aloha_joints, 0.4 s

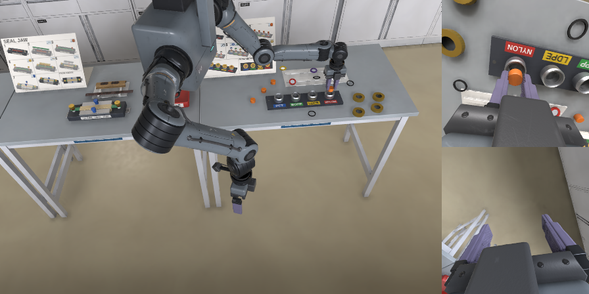R joints -40 122 7 130 -47 -3 142, 322 -382 234, 0 0 -100, 0 -100 0, 94. L joints 29 13 21 58 -16 -89 -76, 562 458 83, 0 0 -100, -93 -37 0, 27. Torso joints 605. Base. Camera 503 -976 1265, -24 59 -77, 95 30 -6
[0.515, 0.219, 0.367, 1.006, -0.281, -1.562, -1.335, 0.29, -0.700, 2.123, 0.127, 2.260, -0.816, -0.044, 2.479, 1.00, 0.605, 0.000, 0.000, 0.000]

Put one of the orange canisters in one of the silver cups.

[0.524, 0.233, 0.342, 0.918, -0.270, -1.484, -1.333, 0.22, -0.700, 2.123, 0.127, 2.260, -0.816, -0.044, 2.479, 1.00, 0.605, 0.000, 0.000, 0.000]
